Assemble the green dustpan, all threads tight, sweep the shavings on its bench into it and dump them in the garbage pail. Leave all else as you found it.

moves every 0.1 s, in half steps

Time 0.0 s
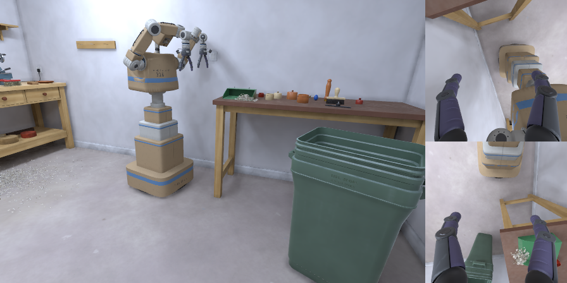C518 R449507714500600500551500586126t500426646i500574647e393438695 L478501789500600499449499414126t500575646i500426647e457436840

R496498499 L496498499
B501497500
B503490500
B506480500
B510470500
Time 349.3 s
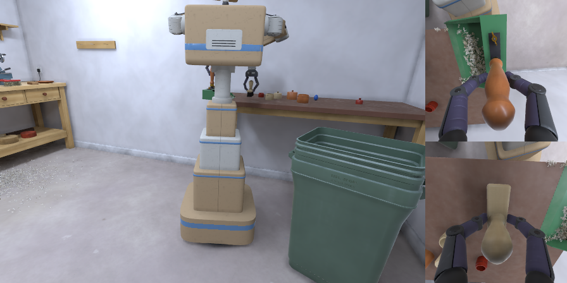C518 R572541696503600500405503532029t500479646i500524645e614444683 L499514721497600501406497533024t500522646i500481646e457425694

hold
hold
hold
hold
R465498479500514500500 Li500538478
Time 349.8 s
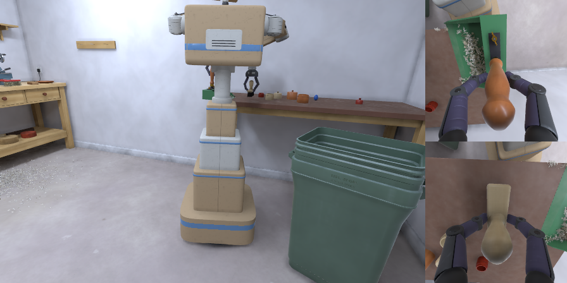C518 R572541695503600500406503533029t500479646i500524645e614444683 L499515721497600501406497533024t500522646i500481646e457425694

R434500459500528500500
R422504450501534498500
R427514454500532500500e433514520
R455530471500518500500e453510512
R479538488500508500500e468520505
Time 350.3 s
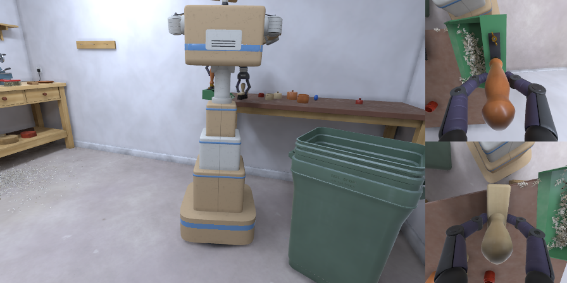C518 R556546685504600499416504555029t500479646i500524645e599448687 L499515721497600501406497533024t500522646i500480646e457425694

R473526505e466518505
R455508513
R448498515
R453496512
R460494511
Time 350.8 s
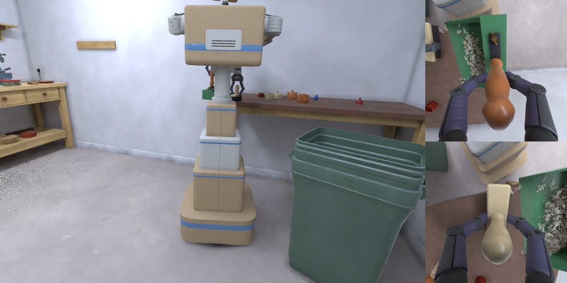C518 R544549689503600499417504555029t500479646i500524645e588451688 L499515721497600501406497533024t500522646i500480646e457425694

R464494512
R467494514499498502500
R469494516502496501500
R467492520502492501500
R466492524500488500500
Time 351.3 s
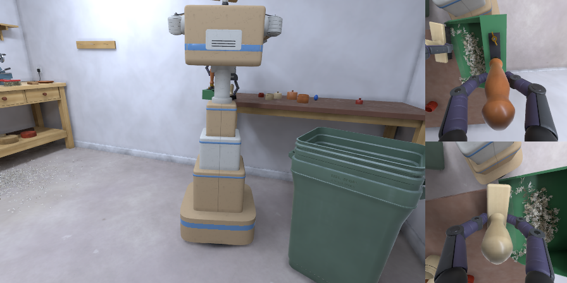C518 R535548694503600499414503551029t500479646i500524645e579451688 L499515721497600501406497533024t500522646i500480646e457425694

R463494525500482500500
R461496526502478501500
R465496521502480501500
R469494514502482501500
R480480508502484501500
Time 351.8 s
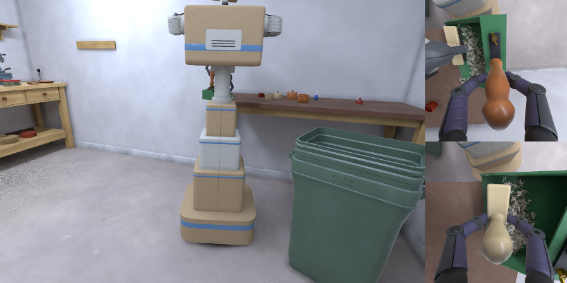C518 R525547700503600500406503535029t500479646i500524645e568450687 L499515721497600501406497533024t500522646i500480646e457425694

R492464504500490500500
R506452496500496500500e507464505
R519450494500498500500
R537468505500496500500
R553492517500492500500
